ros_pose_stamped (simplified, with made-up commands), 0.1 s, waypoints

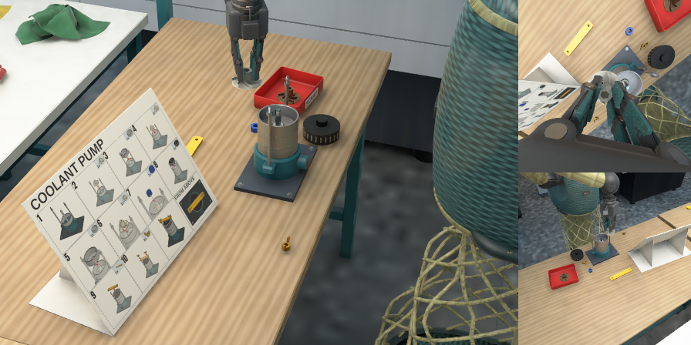R 608 -38 276, 1 -1 -100, -88 -48 -1, 20. Camera 122 1357 1131, 25 -75 -61, -95 -31 0
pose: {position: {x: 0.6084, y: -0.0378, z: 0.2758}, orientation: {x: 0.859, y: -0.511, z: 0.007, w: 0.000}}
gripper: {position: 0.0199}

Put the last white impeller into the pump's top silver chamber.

pose: {position: {x: 0.5530, y: -0.0584, z: 0.2676}, orientation: {x: 0.871, y: -0.491, z: 0.005, w: 0.004}}
gripper: {position: 0.0000}
